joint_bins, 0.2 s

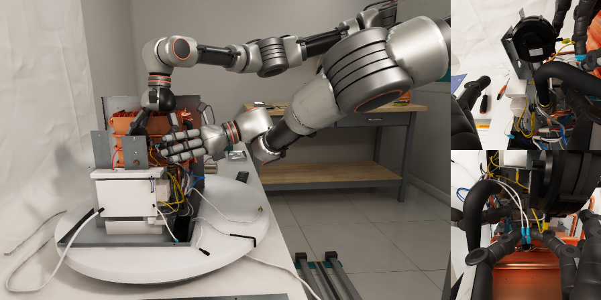R joints 74 16 -69 56 72 -85 35, 769 -184 291, 9 15 -98, 100 1 9, 9, tips 0 -14 144, 23 78 145, 0 12 146, -23 84 143. L joints 71 -9 -120 63 4 -78 -170, 735 -98 281, 96 10 -26, 1 -94 -33, 100, tips 0 60 145, 23 -103 129, 0 -58 147, -23 -102 130. Torso joints 841. Base. Camera 662 613 475, -9 -96 -26, -99 10 -3

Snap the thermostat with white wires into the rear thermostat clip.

129 124 123 125 121 127 131 0 128 128 128 128 128 128 128 128 128 128 128 128 130 133 134 145 134 119 124 201 128 128 128 128 128 128 128 128 128 128 128 128 128 128 128 128
